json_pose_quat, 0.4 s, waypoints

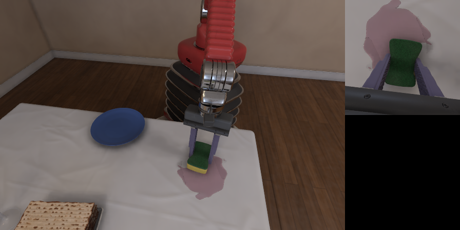R 555 -514 21, 9 -15 -98, -83 -55 1, 51. Camera 822 -805 550, -61 42 -67, 57 82 -1
{"arm": {"position": [0.555, -0.514, 0.021], "rotation": [0.045, 0.877, -0.471, 0.078], "gripper": 0.051}}

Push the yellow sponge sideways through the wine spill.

{"arm": {"position": [0.614, -0.482, 0.021], "rotation": [0.043, 0.873, -0.480, 0.081], "gripper": 0.048}}
